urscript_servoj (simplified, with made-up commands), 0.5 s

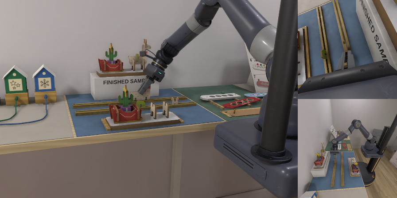R joints -13 60 64 42 56 79, 608 253 51, 0 57 -82, 100 0 -1, 6. Torso joints 534. Base. Camera -539 629 371, 90 -32 -28, -33 -94 3
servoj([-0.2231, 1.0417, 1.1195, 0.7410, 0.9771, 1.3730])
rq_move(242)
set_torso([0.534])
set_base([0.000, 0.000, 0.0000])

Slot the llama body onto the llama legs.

servoj([-0.2480, 0.8398, 1.3433, 0.7540, 0.9474, 1.3670])
rq_move(255)
set_base([0.000, 0.000, 0.0002])
